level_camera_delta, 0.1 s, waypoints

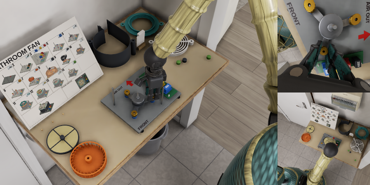R 60 1081 796, -1 100 0, -24 -1 97, 21. Base. Camera 2008, 0 80 60, 100 0 0

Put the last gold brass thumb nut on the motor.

R499505500500501500479 B500500500
